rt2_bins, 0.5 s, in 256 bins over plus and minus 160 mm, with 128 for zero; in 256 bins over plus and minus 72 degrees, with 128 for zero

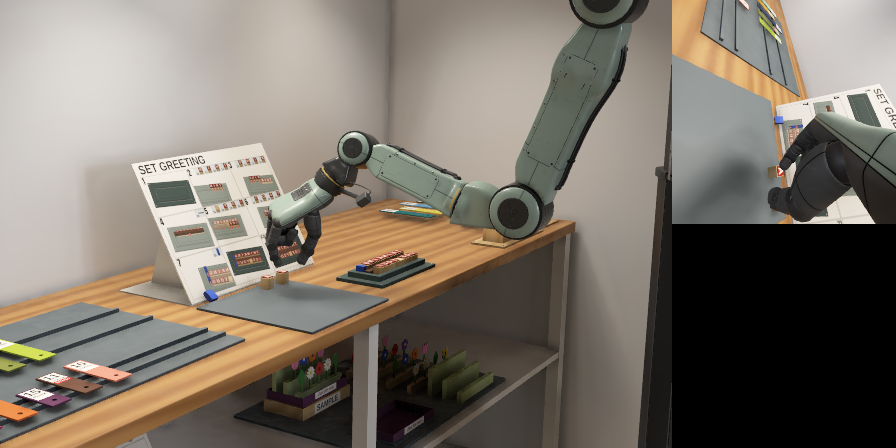R 624 -249 926, 9 -32 -94, 97 25 1, 16, tips 19 32 148, 20 81 150, 8 53 90, -13 49 80. Base. Camera 586 1801 1419, -3 -98 -20, -100 2 1

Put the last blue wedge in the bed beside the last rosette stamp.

0 204 168 113 111 122 178 220 128 128 128 128 128 128 128 128 128 128 128 128 128 128 128
